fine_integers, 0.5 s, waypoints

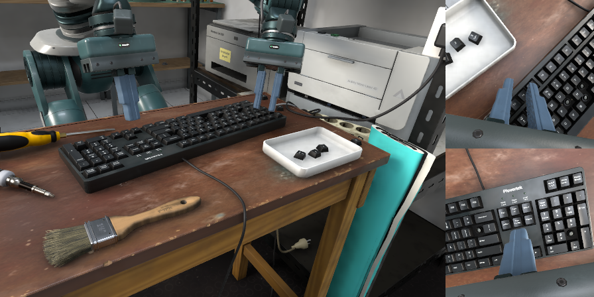R 459 -141 73, 30 -1 -96, -2 -100 0, 0. L 540 102 67, 24 -37 -90, -85 -53 -1, 19. Base. Camera 921 -359 289, -64 60 -49, 65 75 7
45867,-14090,7331,31035,-266,4693,0,54021,10247,6670,25079,-13992,5829,1900,0,0,0

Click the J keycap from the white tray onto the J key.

45914,-14085,7364,31021,-287,4864,0,62194,11277,6484,29225,-5122,7835,1900,0,-20,-8
